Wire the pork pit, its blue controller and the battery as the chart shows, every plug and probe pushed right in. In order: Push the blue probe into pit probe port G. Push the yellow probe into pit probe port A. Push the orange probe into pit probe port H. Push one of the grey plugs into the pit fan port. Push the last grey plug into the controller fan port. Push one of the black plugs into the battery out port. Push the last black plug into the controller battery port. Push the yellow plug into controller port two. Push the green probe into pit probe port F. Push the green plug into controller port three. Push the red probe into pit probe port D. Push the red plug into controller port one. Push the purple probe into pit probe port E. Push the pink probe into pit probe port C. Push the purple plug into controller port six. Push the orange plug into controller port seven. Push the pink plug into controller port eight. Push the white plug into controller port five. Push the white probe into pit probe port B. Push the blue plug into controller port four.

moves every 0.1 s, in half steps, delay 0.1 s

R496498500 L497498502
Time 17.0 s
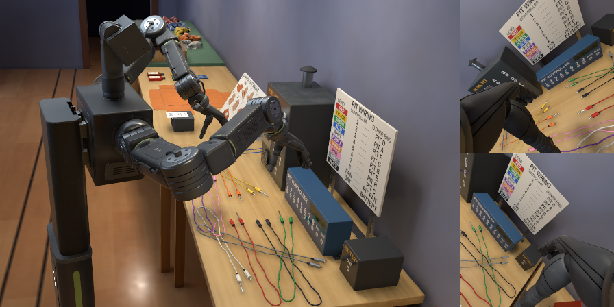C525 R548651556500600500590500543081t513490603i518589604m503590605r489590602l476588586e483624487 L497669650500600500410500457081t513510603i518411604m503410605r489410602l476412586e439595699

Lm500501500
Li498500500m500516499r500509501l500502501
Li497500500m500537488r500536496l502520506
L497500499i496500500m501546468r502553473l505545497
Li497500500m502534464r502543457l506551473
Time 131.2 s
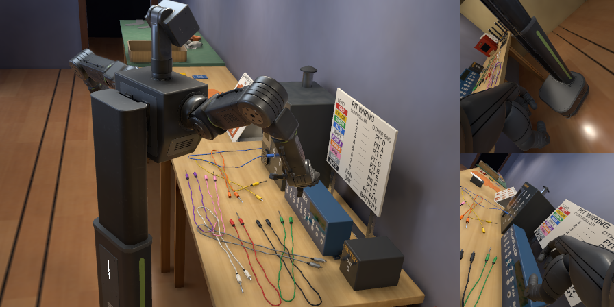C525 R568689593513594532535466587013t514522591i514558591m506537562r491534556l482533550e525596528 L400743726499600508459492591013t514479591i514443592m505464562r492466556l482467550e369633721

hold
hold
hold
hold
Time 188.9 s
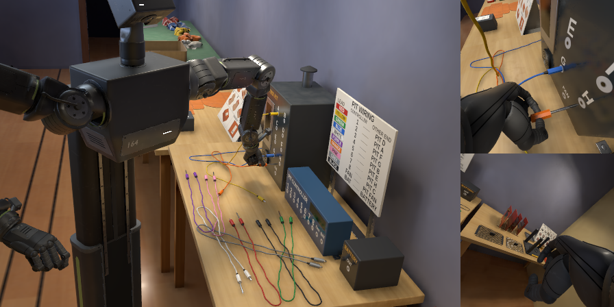C525 R422664451533594490590466473013t514522591i514558591m506537562r491534556l482533550e353572488 L546727707554583485533463413003t514474591i516455593m505462552r491464547l481465543e530615661

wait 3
L503500501498498501500
L504500502499498503500
L508500502499498503500
L509500504499498503500
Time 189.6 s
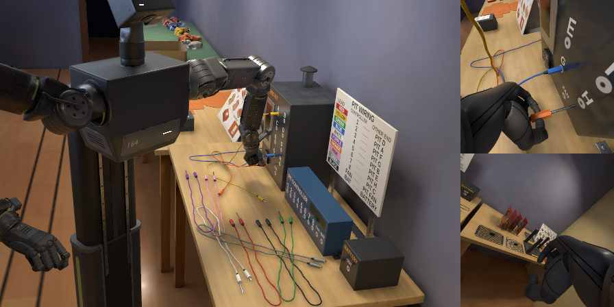C525 R422664451533594490590466473013t514522591i514558591m506537562r491534556l482533550e353572488 L547727707553583485534463413003t514474591i516455593m505462552r491464547l481465543e530616661

L511500503
L508500502
hold
L502500499
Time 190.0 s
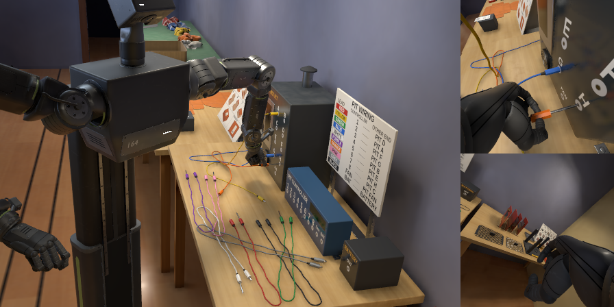C525 R422664451533594490590466473013t514522591i514558591m506537562r491534556l482533550e353572488 L548727708552584485535463414003t514474591i516455593m505462552r491464547l481465543e530616661

hold
hold
hold
L504498500499500503500
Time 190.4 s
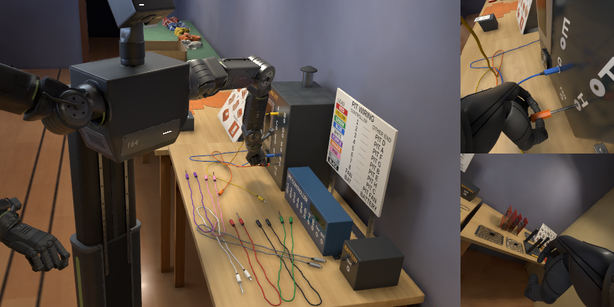C525 R422664451533594490590466473013t514522591i514558591m506537562r491534556l482533550e353572488 L549727708552584485535463414003t514474591i516455593m505462552r491464547l481465543e530616661

L507496500500500504500
L514494501500498504500
L517496501
L518496503501496495500
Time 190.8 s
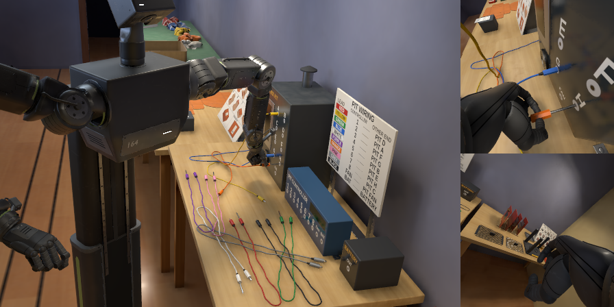C525 R422664451533594490590466473013t514522591i514558591m506537562r491534556l482533550e353572488 L550727708551585486536464414003t514474591i516455593m505462552r491464547l481465543e531615661

L515498502503494486500
L510500501503492482500
L505500501504492484500
hold
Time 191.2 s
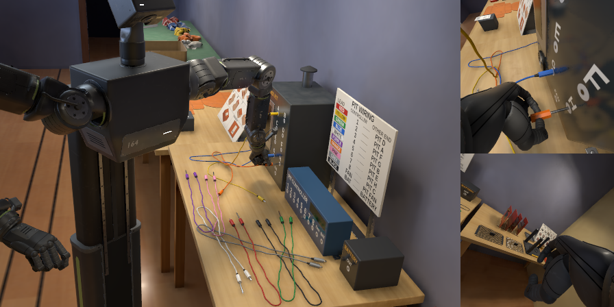C525 R422664451533594490590466473013t514522591i514558591m506537562r491534556l482533550e353572488 L553726708557582488536463414003t514474591i516455593m505462552r491464547l481465543e530616661

Lt502490496i502512493m500500501
L503500501501500497500
Lt502488495i502513492
Lt503486493i503514490
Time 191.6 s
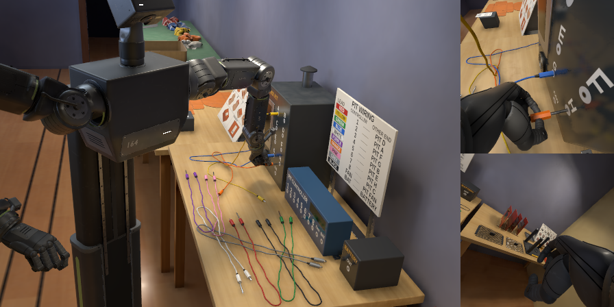C525 R422664451533594490590466473013t514522591i514558591m506537562r491534556l482533550e353572488 L553726708560580490536462415003t513474591i515455593m505462553r491464547l481465543e530617662

Lt503485492i503516489
L504498500492500498500t504482491i504518487
L507498500478500495500t504482490i504518486
L508500502464500491500
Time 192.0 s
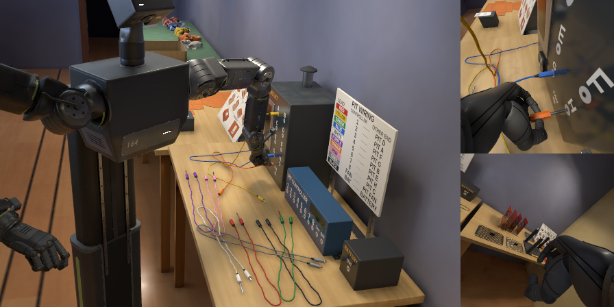C525 R421664451533594490590466473013t514522591i514558591m506537562r491534556l482533550e353572488 L553726708560579488535460415003t513474591i516455593m505462553r491464547l481465543e530617662

L508502502456498489500i504518487
L508502502468498494500
L509500499497498502500
L509498499525500506500
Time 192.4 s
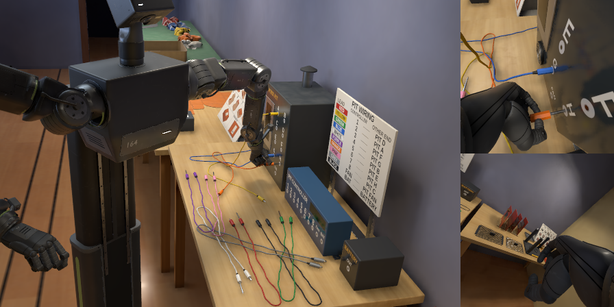C525 R421664451533594490590466473013t514522591i514558591m506537562r491534556l482533550e353572488 L554726708565572474533442425003t513474591i516455592m505462553r491464547l481465543e528619663

L509498499541500510500
L508498498545500512500
L507498500546500514500
L510498501546500514500
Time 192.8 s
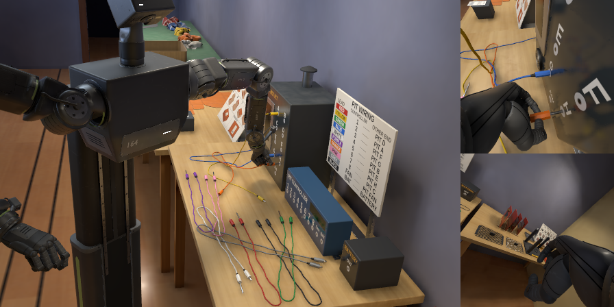C525 R421664451533594490590466473013t514522591i514558591m506537562r491534556l482533550e353572488 L555726709561578489535461415003t512474591i516455592m505462553r491464547l481465543e530617662

L510500501548498513500
L510502501
L512502500504498502500
L513502502476500496500
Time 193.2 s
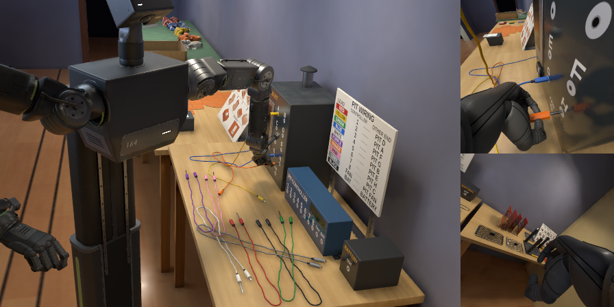C525 R421665451533594490590466473013t514522591i514558591m506537562r491534556l482533550e353572488 L555726710556582508537483409003t512474591i516455592m505462553r491464547l481465543e530618661

L514502501460500492500
L513502502454500490500
L512502500453498491500
L513502499454498493500
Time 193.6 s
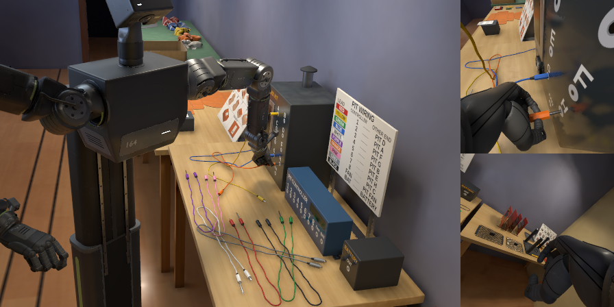C525 R421664451533594490590465473013t514522591i514558591m506537562r491534556l482533550e353572488 L556726709561579491535462414002t512473590i516455592m505462553r491464547l481465543e529618662

L515500498452498494500
L515500498468500498500
L511502498497500502500
L513500499525500506500
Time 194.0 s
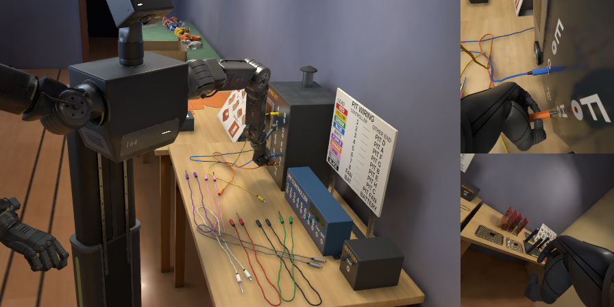C525 R421664451533594490590466473013t514522591i514558591m506537562r491534556l482533550e353572488 L557726709564572474534443425002t512473590i516455592m505462553r491464547l481465543e527619663

L513500494540506511500
L510500497538500512500
hold
hold
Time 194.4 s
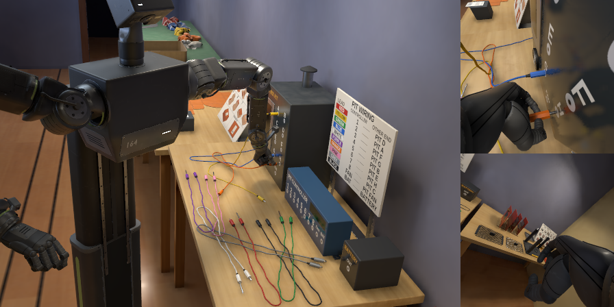C525 R421664451533594490590466473013t514522591i514558591m506537562r491534556l482533550e353572488 L557726709560579488536460416002t512473590i516455592m505462553r491464547l481465543e530617662

hold
hold
hold
L506500499503500501500
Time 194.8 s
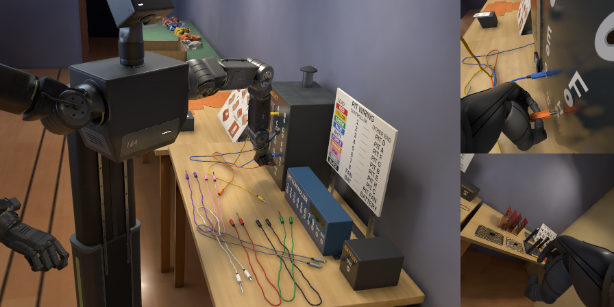C525 R421664451533594490590466473013t514522591i514558591m506537562r491534556l482533550e353572488 L557726709559580490537462415002t512473590i516455592m505462553r491464547l481465543e530617662

L512500500515500502500
L514498501530500507500
L515498502541500510500
L513498502541498513500
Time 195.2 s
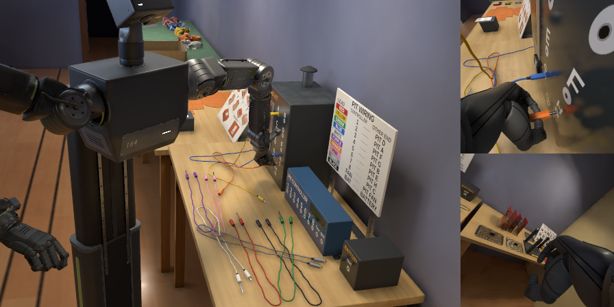C525 R421664451533594490590466473013t514522591i514558591m506537562r491534556l482533550e353572488 L558726710558581498537471412002t512473590i516455592m505462553r491464547l481465543e530618661

L510498501519498507500
L513500502490500499500
L514502501467502492500
L514502501456500489500
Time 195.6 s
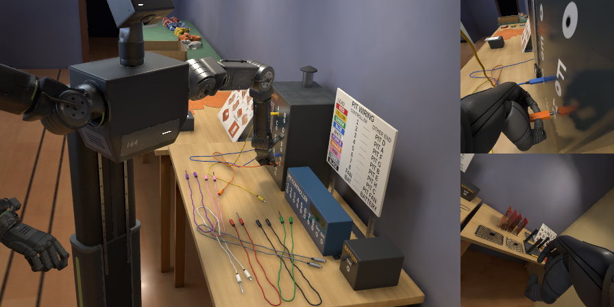C525 R421664451533594490590466473013t514522591i514558591m506537562r491534556l482533550e353572488 L559726710556583504538479410002t512473591i516455592m505462553r491464547l481465543e530618661

L510498508453490484500
L514494515454480479500
L516494511453484480500
L509500495457506495500
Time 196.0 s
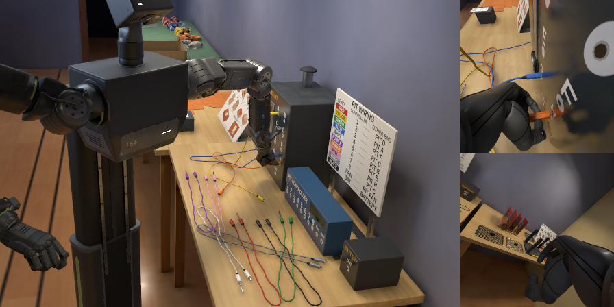C525 R421664451533594490590466473013t514522591i514558591m506537562r491534556l482533550e353572488 L560726711565575487538453420002t510473591i516455593m505462553r491464547l481465543e528619663

L506502491481516507500
L509504492510514513500
L513506487533518515500
L517506482541524517500
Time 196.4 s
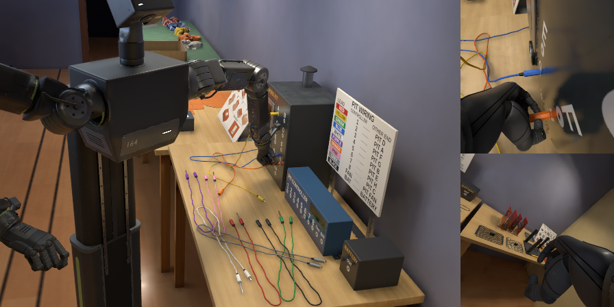C525 R421664451533594490590466473013t514522591i514558591m506537562r491534556l482533550e353572488 L561726710563574477534447422002t511473590i516455593m505462553r491464547l481465543e527619664

L514504496530502510500
L511502503516490504500
hold
hold
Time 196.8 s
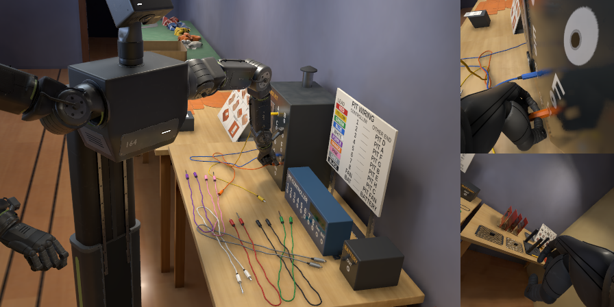C525 R421665451533594490590466473013t514522591i514558591m506537562r491534556l482533550e353572488 L561727710559580488535462415002t512473589i516454593m505462553r491464547l481465543e529619662

hold
hold
hold
L505502501t505485493i504517488r500500501l500500501
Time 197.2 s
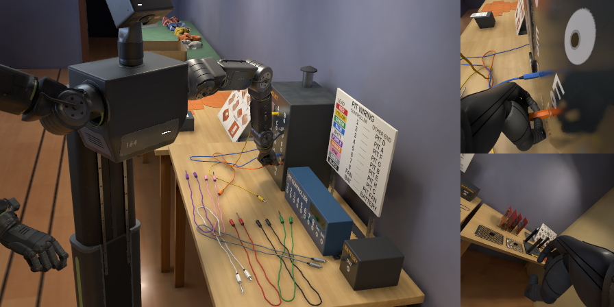C525 R421665451533594490590466473013t514522591i514558591m506537562r491534556l482533550e353572488 L561727710559580490536462415002t512473589i516454593m505462553r491464547l481465543e529619662

L508502502t504492497i502507494m500501504r500500503
Lt503501500i500495498m500502505r500502506l501502504
L507502500t502504501i498491499m500501508r500502507l501502506
L504502502t502505502i497491500r500501506
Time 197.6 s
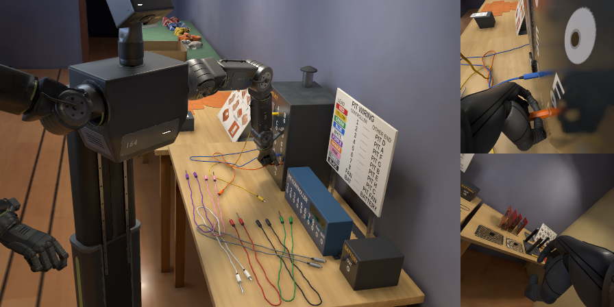C525 R421665451533594490590466473013t514522591i514558591m506537562r491534556l482533550e353572488 L561727710559580490536462415004t513473589i516451591m505464556r491465550l482466545e529619662

L501502502m500500506r500501506
Li500498500m500499506l500500501
Lt500499500i500501500m500499504l500500501
Lm500499505r500499502
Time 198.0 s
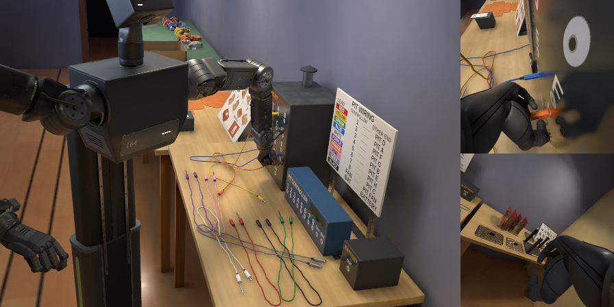C525 R421665450533594490590466473013t514522591i514558591m506537562r491534556l482533550e353572488 L561726710559580490536462415011t515478591i514443592m505464560r491467556l482467549e530618662

hold
Lm500499505
Lm500498505r500499501
Lm499498505
Lr500499501
